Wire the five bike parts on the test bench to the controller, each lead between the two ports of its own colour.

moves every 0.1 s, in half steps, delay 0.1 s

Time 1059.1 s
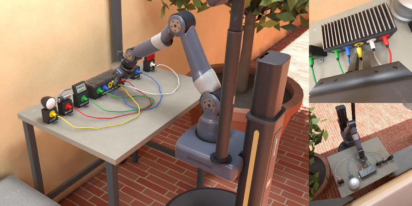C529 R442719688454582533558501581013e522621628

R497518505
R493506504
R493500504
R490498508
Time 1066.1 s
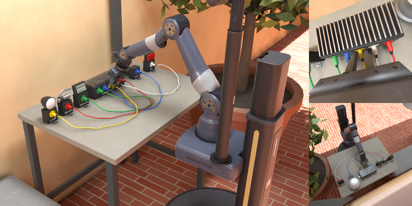C529 R437721691459586529558500581024e517625632

hold
hold
R502498500500500500476
hold
hold
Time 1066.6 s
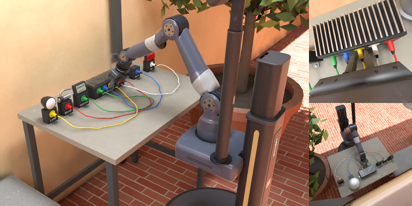C529 R437723691459586529558500581024e516626632

hold
R502498499
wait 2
R498498501
R495498505
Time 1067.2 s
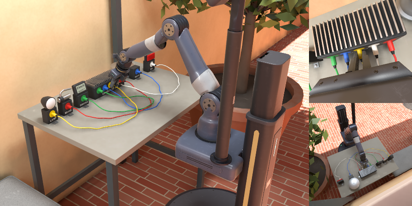C529 R437723691459586529559500581013e517626632

R490498508
R485496511
R483496512
R480496516
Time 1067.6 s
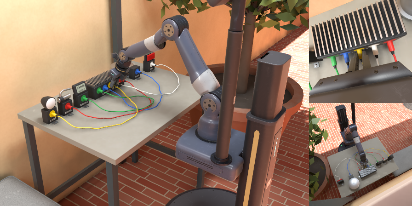C529 R437723691461588528559500581013e516626633

hold
hold
R487498509
R495498503
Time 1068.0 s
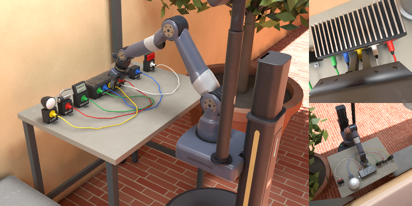C529 R437723691462588527559500581013e515627633

R500498500
R502498499
R502496499
hold
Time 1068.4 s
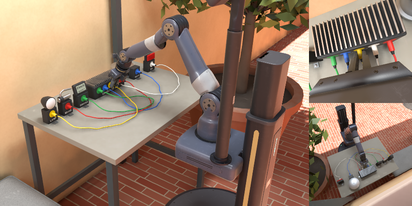C529 R437723691459587529559500581013e516626632

hold
R495496503
R490496508
R483496510
R480496514
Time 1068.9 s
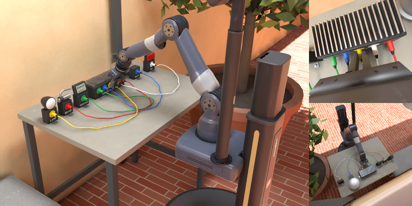C529 R437723691461587528559500581013e516626633

R478496515
R475496517
hold
hold
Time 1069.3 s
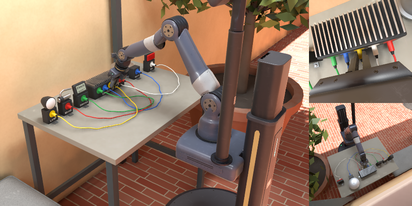C529 R437723691462589527559500581013e515627633

R472496520
R468496523
R465496524
R462496528
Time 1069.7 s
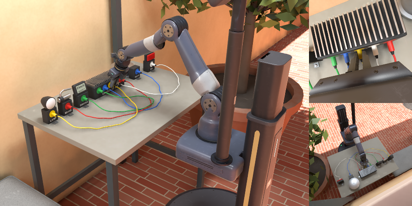C529 R437723691463589527559500581014e515627634

R463496526
hold
hold
hold
R478496515
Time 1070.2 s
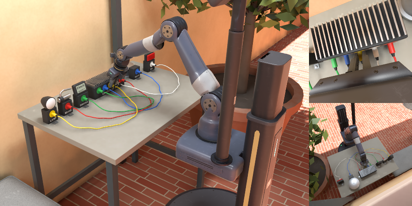C529 R436723692463589527559500581013e514628634

R485496511
R490496506
R495496503
R498496500
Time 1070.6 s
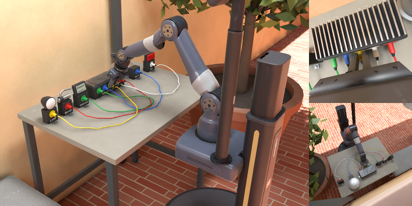C529 R436723692461588528559500581013e515627634

R500496500
R500496498
hold
hold
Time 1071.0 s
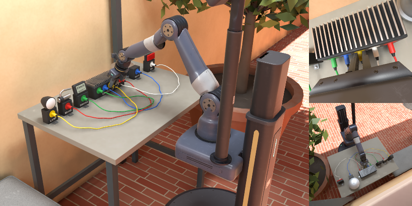C529 R436723692460587529559500581013e516626633

R500496498500500502513
hold
R502496499
hold
hold
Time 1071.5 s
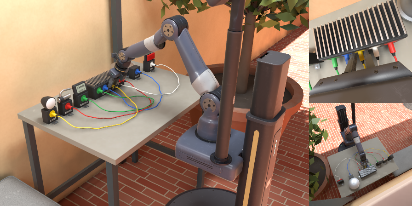C529 R436722692459586529559501581026e516626633

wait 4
R502498499
hold
hold
hold
R510480494500500500514
R519460488
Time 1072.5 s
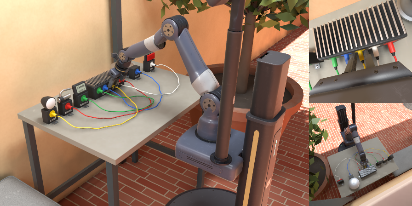C529 R436722692459586529559501581026e516626633

R530440481
R537428474
R547420468
R555416462
